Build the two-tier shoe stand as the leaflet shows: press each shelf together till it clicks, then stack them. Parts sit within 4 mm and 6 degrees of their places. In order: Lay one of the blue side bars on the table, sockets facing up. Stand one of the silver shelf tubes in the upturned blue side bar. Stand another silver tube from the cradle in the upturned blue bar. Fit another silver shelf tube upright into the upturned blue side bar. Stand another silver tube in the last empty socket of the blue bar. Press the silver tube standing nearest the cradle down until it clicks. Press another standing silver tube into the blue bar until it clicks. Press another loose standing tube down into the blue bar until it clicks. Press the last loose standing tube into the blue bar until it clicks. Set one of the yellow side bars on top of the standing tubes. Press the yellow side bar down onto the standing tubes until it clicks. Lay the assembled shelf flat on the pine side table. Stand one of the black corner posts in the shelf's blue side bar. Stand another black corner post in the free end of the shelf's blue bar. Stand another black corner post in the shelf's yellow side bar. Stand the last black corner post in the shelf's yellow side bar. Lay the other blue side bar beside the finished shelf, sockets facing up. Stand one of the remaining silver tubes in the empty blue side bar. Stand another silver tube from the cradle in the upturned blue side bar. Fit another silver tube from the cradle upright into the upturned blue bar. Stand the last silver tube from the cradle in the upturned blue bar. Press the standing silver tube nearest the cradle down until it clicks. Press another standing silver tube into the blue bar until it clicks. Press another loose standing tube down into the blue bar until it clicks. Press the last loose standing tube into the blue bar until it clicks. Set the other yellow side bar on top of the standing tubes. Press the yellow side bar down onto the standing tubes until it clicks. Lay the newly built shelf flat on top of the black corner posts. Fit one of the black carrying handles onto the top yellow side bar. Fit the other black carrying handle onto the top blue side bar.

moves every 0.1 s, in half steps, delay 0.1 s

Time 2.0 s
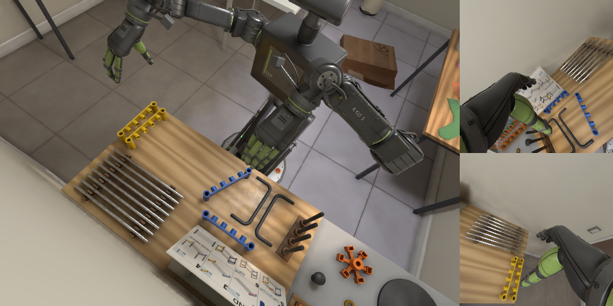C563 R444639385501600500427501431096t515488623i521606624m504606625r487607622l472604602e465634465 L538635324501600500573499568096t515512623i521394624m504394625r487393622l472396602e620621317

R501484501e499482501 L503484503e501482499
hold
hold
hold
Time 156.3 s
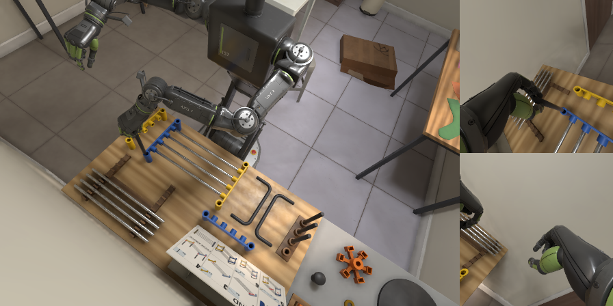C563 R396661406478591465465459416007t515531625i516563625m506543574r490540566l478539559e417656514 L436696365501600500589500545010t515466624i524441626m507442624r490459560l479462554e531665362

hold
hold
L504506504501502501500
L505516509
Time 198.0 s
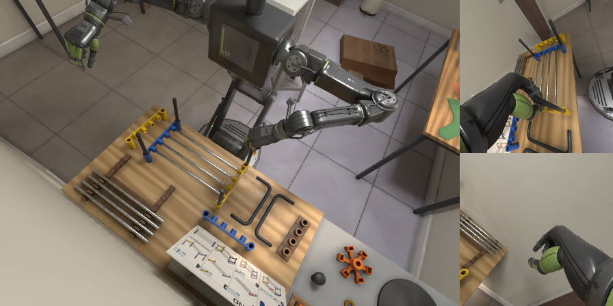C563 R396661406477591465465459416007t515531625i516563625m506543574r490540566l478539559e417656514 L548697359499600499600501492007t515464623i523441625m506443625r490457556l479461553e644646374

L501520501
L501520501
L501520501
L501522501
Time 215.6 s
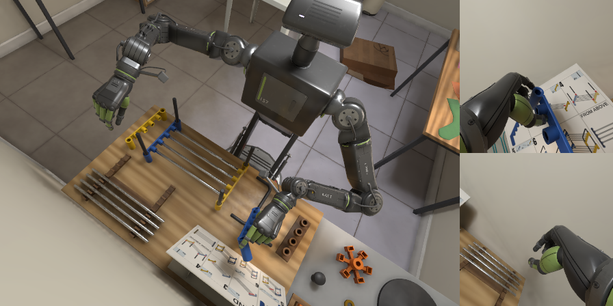C563 R432661349478591465465459416007t515531625i516563625m506543574r490540566l478539559e452656457 L535693274453573450546568556039t515490624i515417625m507456565r490459558l479461554e644694307

L468496539485528478500
L468496539487528477500
L469498540487528477500
L469498540485528478500
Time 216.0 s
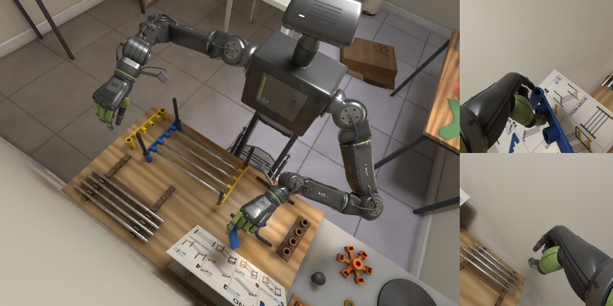C563 R432661349478591465465459416007t515531625i516563625m506543574r490540566l478539559e452656457 L527693282456575451568564537039t515490624i515417625m507456565r490459558l479461554e640690302

L469498540485528478500
L468496541485526478500
L468496541487526477500
L469498540487528477500
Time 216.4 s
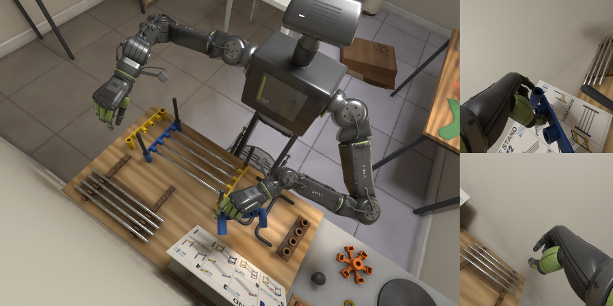C563 R432661349478591465465459416007t515531625i516563625m506543574r490540566l478539559e452656457 L520693291459577451583554515039t516490624i515417625m507456565r490459558l479461554e633686297

L469498540485528478500
L469496540485528478500
L469496540487526477500
L468498541487526477500
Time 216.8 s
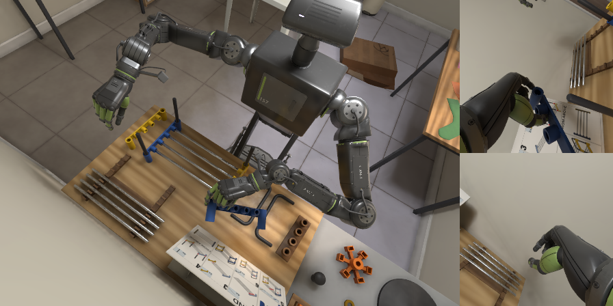C563 R432661349478591465465459416007t515531625i516563625m506543574r490540566l478539559e452656457 L513693300462578451592539491039t516490624i515417625m507456565r490459558l479461554e623680293

L468498541485528478500e444458484
L469496540485528478500
L469496540485528478500
L468498541487526477500
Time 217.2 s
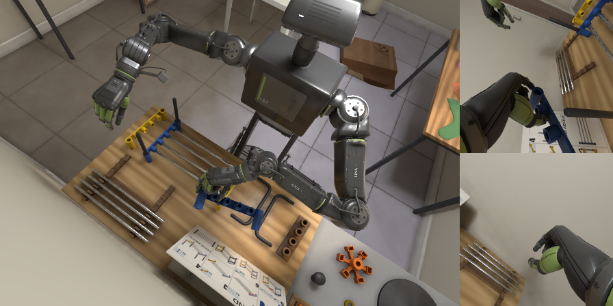C563 R431661349478591465465459416007t515531625i516563625m506543574r490540566l478539559e452656457 L505693308465579449593520469039t516490624i515417625m507456565r490459558l479461554e611671289

L469504540487526477500
L470530539486526480500
L475558535488524481500
L484582524491516487500
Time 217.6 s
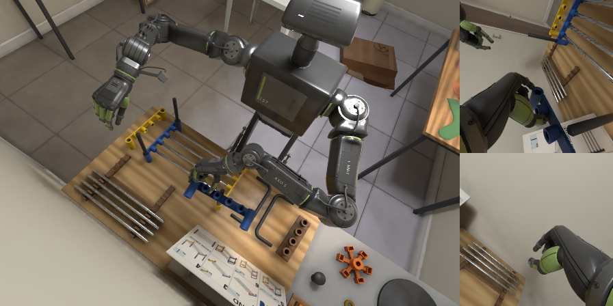C563 R431661349478591465465459416007t515531625i516563625m506543574r490540566l478539559e452656457 L498698317468579448586501450039t516490624i515417625m507456565r490459558l479461554e599665289

L494598511495508494500
L501606504
L504606502
L503606500e506554521
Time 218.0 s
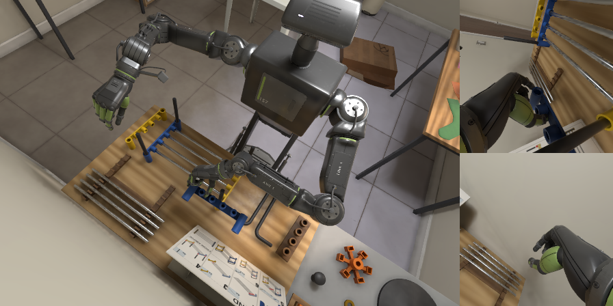C563 R432661349478591465465459416007t515531625i516563625m506543574r490540566l478539559e452656457 L496720319469579447583496445039t516490624i515417625m507456565r490459558l479461554e596675293

L501606501
L501602501
L503596500
L506576500
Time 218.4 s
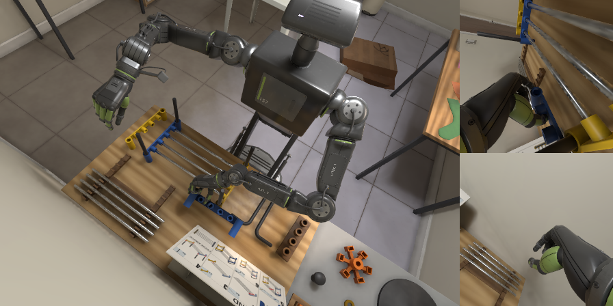C563 R431661349478591465465459416007t515531625i516563625m506543574r490540566l478539559e452656457 L496743319469579447583496445038t513490624i515416625m507456565r490459558l479461554e597687299

L504554502
L501526501
L503506500
hold
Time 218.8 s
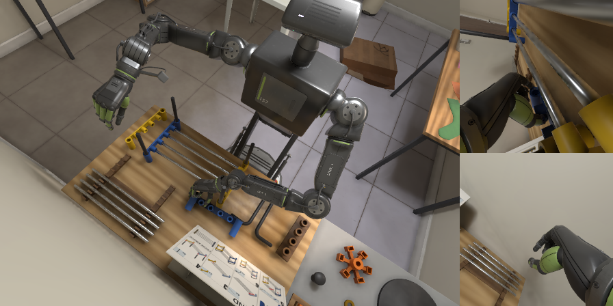C563 R432661349478591465465459416007t515531625i516563625m506543574r490540566l478539559e452656457 L496753319469579447583496445038t514489624i515417625m507456565r490459558l479461554e598694303

hold
hold
hold
hold
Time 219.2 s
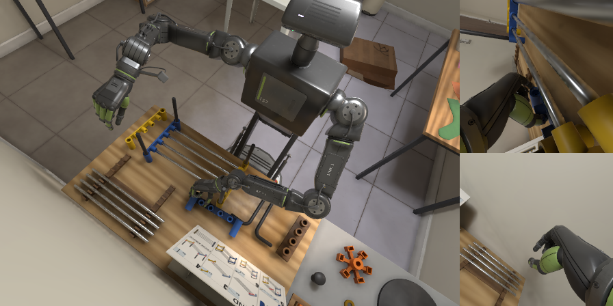C563 R431661349478591465465459416007t515531625i516563625m506543574r490540566l478539559e452656457 L496753319469579447583496445038t515489624i515417625m507456565r490459558l479461554e598694303

hold
hold
hold
hold
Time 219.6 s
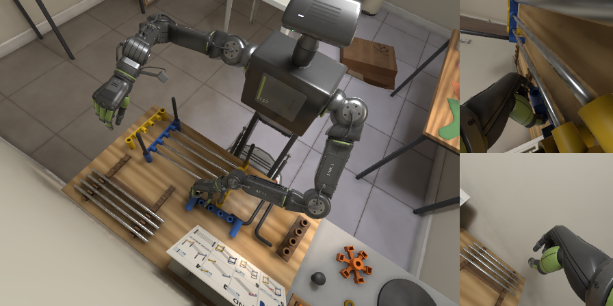C563 R432661349478591465465459416007t515531625i516563625m506543574r490540566l478539559e452656457 L496753319469579447583496445038t515489624i515417625m507456565r490459558l479461554e598694303

hold
hold
hold
hold
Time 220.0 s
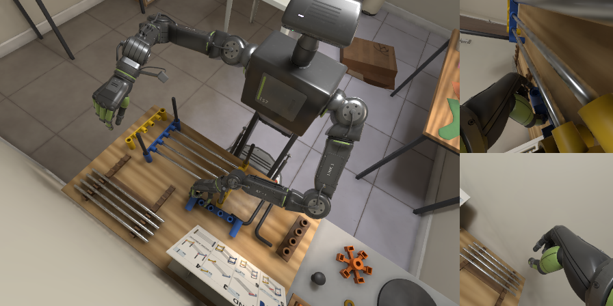C563 R432661349478591465465459416007t515531625i516563625m506543574r490540566l478539559e452656457 L496753319469579447583496445038t515489624i515417625m507456565r490459558l479461554e598694303

hold
hold
hold
hold
hold
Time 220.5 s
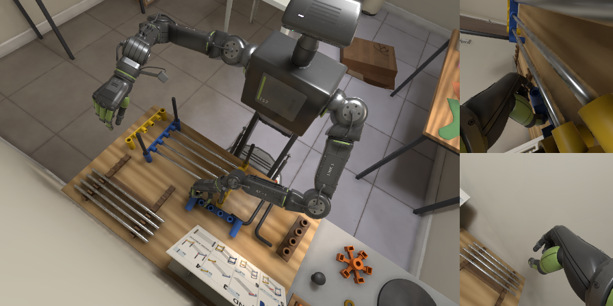C563 R432661349478591465465459416007t515531625i516563625m506543574r490540566l478539559e452656457 L496753319469579447583496445038t515489624i515417625m507456565r490459558l479461554e598694303

hold
L503500500496502501500
L504500502491504505500
L503500503488504508500
L503500503488504508500
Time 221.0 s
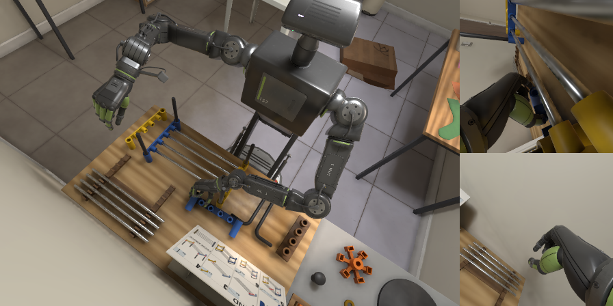C563 R431661349478591465465459416007t515531625i516563625m506543574r490540566l478539559e452656457 L496753319466575444583495444038t515489624i515417625m507456565r490459558l479461554e599695303

L503500503488506508500
L504500502488506508500
L503500500487504509500
L503500500488504508500
